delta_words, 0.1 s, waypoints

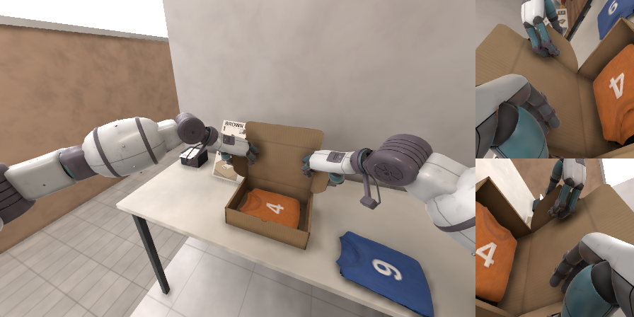R 275 350 499, 22 81 54, -77 -20 61, 45, tips 20 25 153, 30 90 155, 6 90 154. L 14 352 607, 21 81 54, -98 19 9, 45, tips 21 -24 154, 30 -90 154, 5 -90 154. Base. Head 17 29. Camera 549, 0 49 87, 100 0 0

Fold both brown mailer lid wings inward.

R left 6 down 2 near 1 tipaway 4 cw 5 tipleft 3 close 1t502501500i500501500m501500501 L right 3 down 1 near 5 ccw 5 tipright 5 close 1t502499500m500501501 B500500500 E499500
